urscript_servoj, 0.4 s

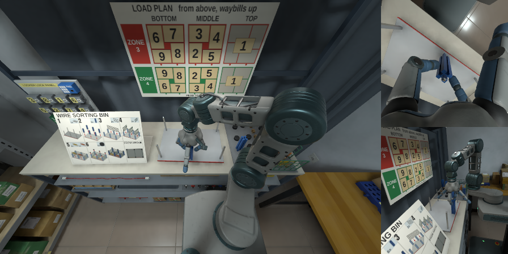R joints 19 -78 -7 127 1 60 -23, 359 173 984, 1 0 -100, 16 99 0, 38, tips 0 -28 157, 124 0 138, 0 29 158, -124 0 138. Torso joints 581. Base. Camera 17 165 1550, 65 2 -76, 2 -100 0
servoj([0.3343, -1.3532, -0.1293, 2.2219, 0.0100, 1.0465, -0.3982])
rq_move(194)
set_thumb([0.000, -0.028, 0.157])
set_index([0.124, 0.000, 0.138])
set_middle([0.000, 0.029, 0.158])
set_ring([-0.124, 0.000, 0.138])
set_torso([0.581])
set_base([0.000, 0.000, 0.0000])

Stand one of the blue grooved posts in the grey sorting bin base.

servoj([0.3339, -1.3554, -0.1324, 2.2214, 0.0101, 1.0499, -0.4037])
rq_move(243)
set_thumb([0.000, -0.016, 0.155])
set_index([0.121, 0.000, 0.140])
set_middle([0.000, 0.013, 0.153])
set_ring([-0.122, 0.000, 0.141])
